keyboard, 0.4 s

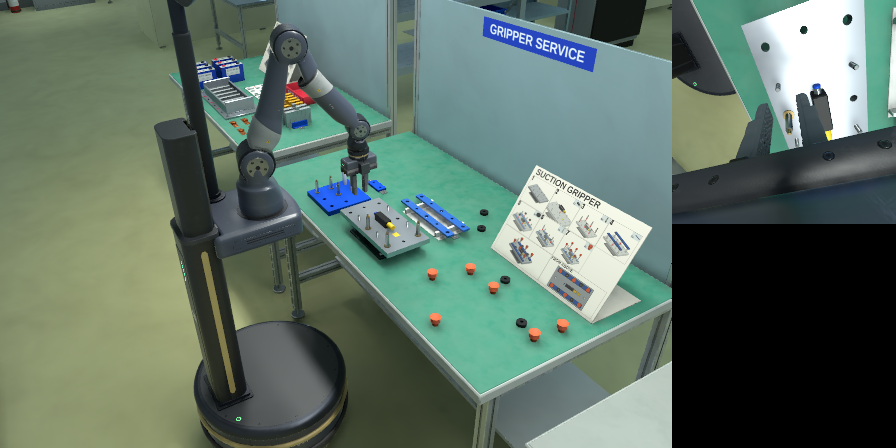R 29 966 1714, 0 100 0, 88 0 47, 28. Base. Camera 1140, -3 54 84, 100 5 0

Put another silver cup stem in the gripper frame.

> a26 f13 w84
